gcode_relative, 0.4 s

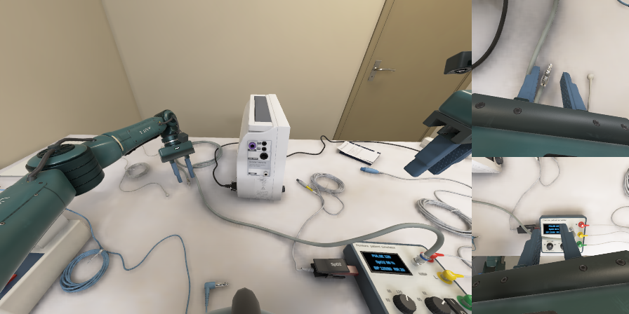R 344 -299 259, 18 3 -98, 19 -98 0, 30. L 552 205 32, -41 -31 -86, -61 80 0, 34. Base. Camera 118 4 424, 82 4 -57, 5 -100 0

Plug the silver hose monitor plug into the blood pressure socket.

T2 G91 G1 X0.2 Y-1.4 Z-0.3 A0.0 B0.0 C0.0 S34.4
